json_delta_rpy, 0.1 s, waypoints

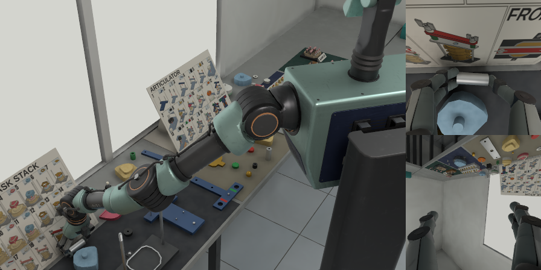R 474 -244 1135, 97 4 -25, -7 99 -12, 126, tips 0 -75 146, 12 74 147, -12 74 147. L 314 726 821, 18 14 -97, 61 -79 0, 51, tips 0 33 145, 12 -34 147, -12 -35 146. Base. Camera -782 569 2019, 78 -19 -59, -23 -97 0

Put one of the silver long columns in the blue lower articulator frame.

{"right": {"position": {"x": -0.1, "y": 0.1, "z": 0.0}, "rotation": {"roll": -0.1, "pitch": 0.4, "yaw": 0.2}}, "left": {"position": {"x": 7.7, "y": -8.8, "z": 7.4}, "rotation": {"roll": -0.1, "pitch": 0.5, "yaw": 0.0}, "grip": 0.28, "thumb": {"thumb_x": 0.0, "thumb_y": -8.2, "thumb_z": -1.6}, "index": {"index_x": 0.0, "index_y": 8.9, "index_z": -2.0}, "middle": {"middle_x": 0.0, "middle_y": 4.1, "middle_z": -0.5}}, "base": {"forward": 0.4, "left": -0.2, "turn_left": 0.0}}
